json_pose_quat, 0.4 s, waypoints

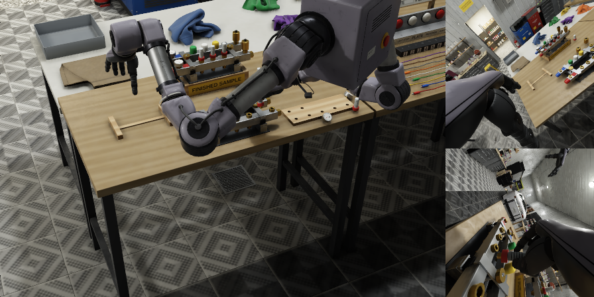R 382 -161 145, 64 2 -77, 40 84 36, 2, tips 14 35 124, 21 59 125, 5 45 63, -12 43 56, -28 40 50. L 480 400 458, 0 0 -100, -82 57 0, 96, tips 15 12 123, 26 -105 124, 5 -106 125, -16 -106 122, -40 -102 103. Base. Camera -590 1421 1335, 46 -64 -61, -81 -58 -1
{"right": {"position": [0.382, -0.161, 0.145], "rotation": [0.323, 0.260, 0.904, 0.106], "gripper": 0.002, "thumb": [0.014, 0.035, 0.124], "index": [0.021, 0.059, 0.125], "middle": [0.005, 0.045, 0.063], "ring": [-0.012, 0.043, 0.056], "little": [-0.028, 0.040, 0.050]}, "left": {"position": [0.480, 0.400, 0.458], "rotation": [0.001, 0.462, -0.887, 0.001], "gripper": 0.096, "thumb": [0.015, 0.012, 0.123], "index": [0.026, -0.105, 0.124], "middle": [0.005, -0.106, 0.125], "ring": [-0.016, -0.106, 0.122], "little": [-0.040, -0.102, 0.103]}, "base": [0.000, 0.000, 0.000]}

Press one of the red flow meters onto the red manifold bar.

{"right": {"position": [0.395, -0.124, 0.141], "rotation": [0.467, 0.126, 0.870, 0.098], "gripper": 0.000, "thumb": [0.023, 0.063, 0.112], "index": [0.020, 0.033, 0.112]}}
